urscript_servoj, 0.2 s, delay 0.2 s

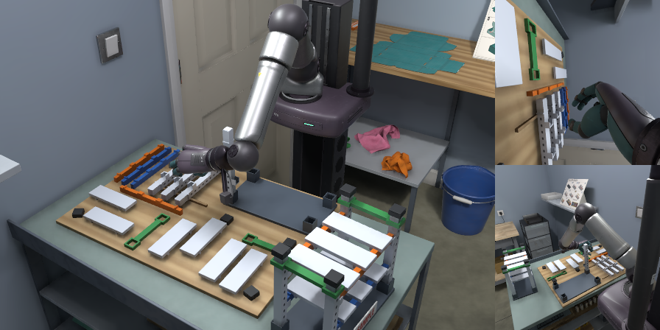R joints -22 51 -11 85 -56 77 82, 548 -68 132, -46 -57 -68, 63 -75 20, 27, tips 15 26 124, 24 68 126, 6 68 125, -10 40 66, -21 39 60. Torso joints 733. Base. Camera 1461 785 969, -68 -49 -55, -57 82 -2
servoj([-0.3809, 0.8932, -0.1926, 1.4750, -0.9749, 1.3383, 1.4399])
rq_move(184)
set_thumb([0.015, 0.026, 0.124])
set_index([0.024, 0.068, 0.126])
set_middle([0.006, 0.068, 0.125])
set_ring([-0.010, 0.040, 0.066])
set_little([-0.021, 0.039, 0.060])
set_torso([0.733])
set_base([0.000, 0.000, 0.0000])

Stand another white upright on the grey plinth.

servoj([-0.1894, 0.8126, -0.2284, 1.5627, -0.8242, 1.1945, 1.5607])
rq_move(183)
set_thumb([0.015, 0.026, 0.125])
set_middle([0.006, 0.068, 0.126])
set_ring([-0.010, 0.040, 0.065])
